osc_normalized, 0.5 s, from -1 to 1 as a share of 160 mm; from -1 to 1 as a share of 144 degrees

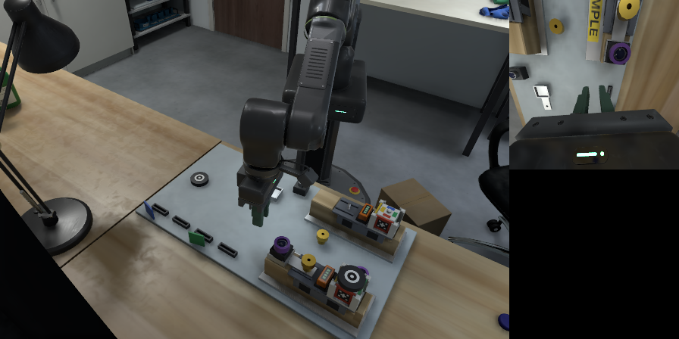R 695 -87 862, 0 0 -100, 98 -19 0, 18. Base. Camera 1187 1 1425, -74 -15 -66, -22 98 2

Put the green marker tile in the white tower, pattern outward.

[0.148, -0.712, -0.139, 0.001, 0.002, 0.036, 0.67, 0.000, 0.000, 0.000]
